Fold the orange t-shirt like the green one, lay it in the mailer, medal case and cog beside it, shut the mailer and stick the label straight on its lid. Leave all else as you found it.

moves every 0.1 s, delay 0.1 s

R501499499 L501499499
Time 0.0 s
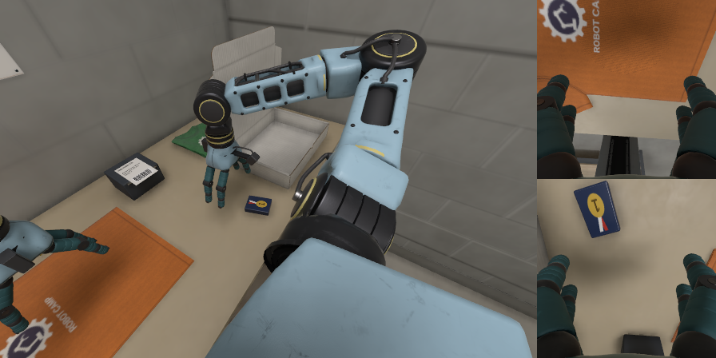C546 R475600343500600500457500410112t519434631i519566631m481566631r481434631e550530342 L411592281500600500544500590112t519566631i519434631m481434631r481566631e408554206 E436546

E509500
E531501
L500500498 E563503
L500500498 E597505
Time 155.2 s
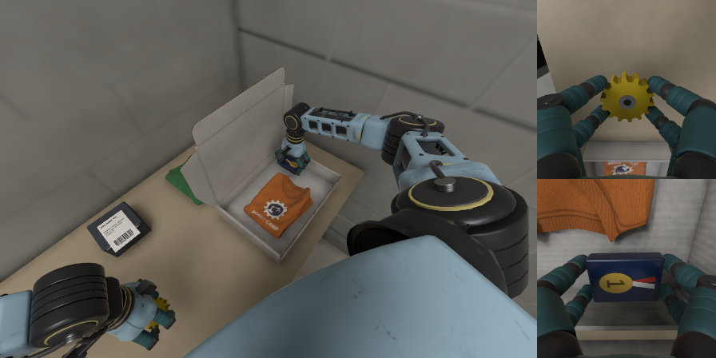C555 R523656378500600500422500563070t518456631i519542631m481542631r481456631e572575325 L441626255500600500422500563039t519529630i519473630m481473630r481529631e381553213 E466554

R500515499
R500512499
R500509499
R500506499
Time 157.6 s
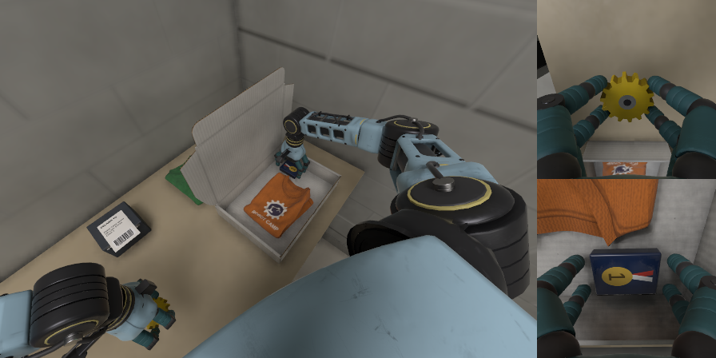C555 R523657378500600500422499563083t518450631i519549631m481550631r481451631e573575325 L441626255500600500422500563039t519529630i519473630m481473630r481529631e381553213 E466554

R500464495500499500500t500501500i500498500m500497500r500502500e510483503
R501460491499497500500t500505500i500492500m500492500r500508500
R503457483499495500500t500504500i500496500m500496500r500504500
R505455473499494500500t500504500i500497500m500497500r500503500
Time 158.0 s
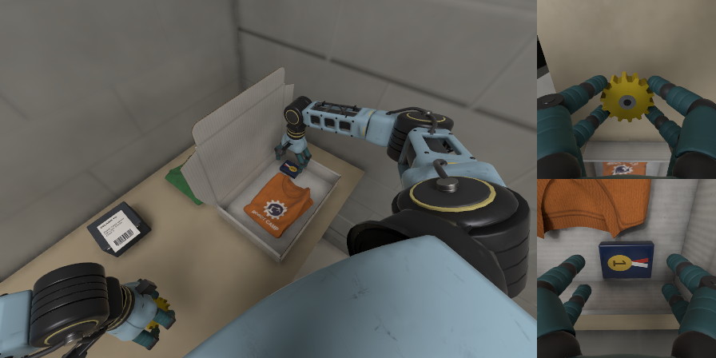C555 R523646377500600501421499562077t518452631i519546632m481546631r481454631e577569325 L441626255500600500422500563039t519529630i519473630m481473630r481529631e381553213 E466554

R506455465500493500500t500504500i500496500m500496500r500504500
R507458459500492500500t500504500
R508462455499491499500t500504500m500496500r500504500
R509466452499490499500t500504500i500496500m500496500r500504500
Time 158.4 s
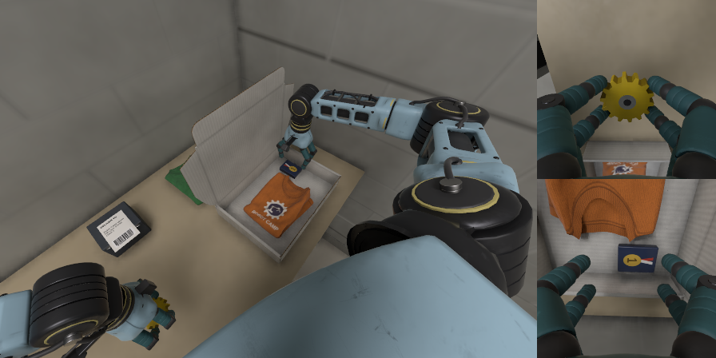C555 R524632367499600501417499556069t518457631i519542631m481542631r481458631e587562321 L441626256500600500422500563039t519529630i519473630m481473630r481529631e381553213 E466554

R509469450498490499500t500504500i500496500m500496500r500504500
R510472448499490500500t500505500i500496500m500495500r500504500
R510475448499490500500t500505500i500496500m500495500r500504500
R510479449499491500500t500505500i500495500m500495500r500505500
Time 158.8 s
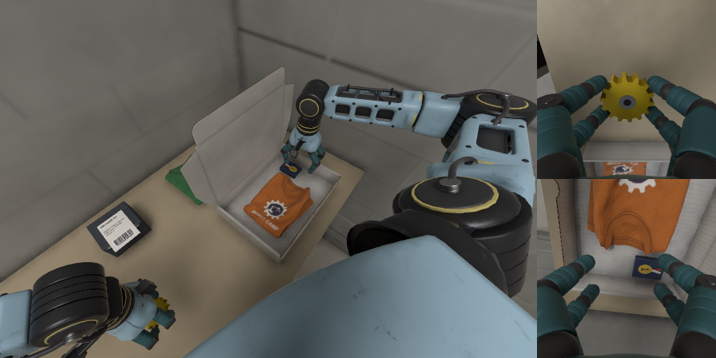C555 R527623352500600501412499547060t518462631i519538632m481538631r481462631e595555315 L441626256500600500422500563039t519529630i519473630m481473630r481529631e381553213 E466554

R510483451499492500500t500505500m500495500r500505500
R509486454498493500500t500505500i500495500m500495500r500505500
R508490458498493500500t500505500i500495500m500495500r500505500
R507492462499494500500t500501500i500498500m500499500r500501500 Li501512498m501511498r501486497
